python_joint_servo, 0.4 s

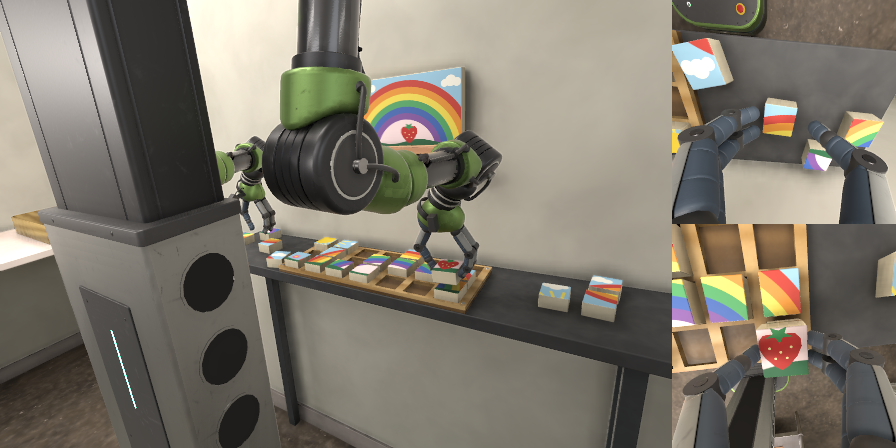R joints 10 -20 108 37 -87 75, 365 -211 79, 16 -7 -98, -2 -100 7, 45, tips 0 -31 145, 12 31 147, -12 31 147. L joints 18 -7 98 -37 -76 -104, 417 396 86, 6 -1 -100, 2 100 -1, 53, tips 0 36 146, 12 -35 147, -12 -34 146. Torso joints 816. Base. Camera -329 -454 408, 77 57 -29, 57 -82 -10
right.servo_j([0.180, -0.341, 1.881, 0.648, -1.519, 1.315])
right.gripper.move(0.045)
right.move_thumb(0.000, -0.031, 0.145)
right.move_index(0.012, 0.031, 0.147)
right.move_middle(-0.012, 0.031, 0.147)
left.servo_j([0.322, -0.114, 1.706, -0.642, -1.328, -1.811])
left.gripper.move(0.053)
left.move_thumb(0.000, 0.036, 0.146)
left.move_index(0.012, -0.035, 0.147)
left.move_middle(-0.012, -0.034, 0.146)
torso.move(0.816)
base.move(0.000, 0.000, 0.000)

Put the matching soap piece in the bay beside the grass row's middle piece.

right.servo_j([-0.255, -0.357, 1.891, 0.563, -1.231, 1.648])
right.gripper.move(0.030)
right.move_thumb(0.000, -0.018, 0.142)
right.move_index(0.012, 0.020, 0.145)
right.move_middle(-0.012, 0.020, 0.145)
left.servo_j([0.519, 0.100, 1.467, -0.618, -1.218, -1.991])
left.move_thumb(0.000, 0.035, 0.146)
left.move_index(0.012, -0.035, 0.146)
left.move_middle(-0.012, -0.034, 0.147)
